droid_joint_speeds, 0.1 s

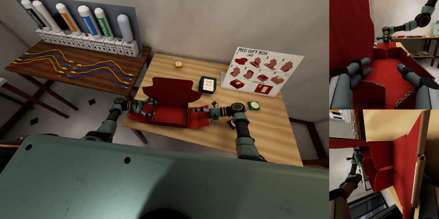R joints 8 18 73 80 -90 81, 449 -168 68, 1 88 -47, 0 -47 -88, 99, tips 0 -59 145, 12 58 147, -12 58 147. L joints 13 12 53 97 -94 -28, 454 114 86, 3 -100 -7, -99 -3 -10, 58, tips 0 38 145, 12 -39 146, -12 -35 146. Torso joints 756. Base. Camera 110 6 739, 46 6 -88, 12 -99 0

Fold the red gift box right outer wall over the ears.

[-0.13, 0.03, 0.27, 0.15, 0.07, 0.00, 0.21, 0.000, 0.000, 0.000, 0.000, 0.000, 0.000, 0.000, 0.000, 0.000, 0.00, 0.00, 0.00, 0.00, 0.00, 0.00, 0.51, 0.000, 0.000, 0.000, 0.000, 0.000, 0.000, 0.000, 0.000, 0.000, 0.000, 0.000, 0.000, 0.00]
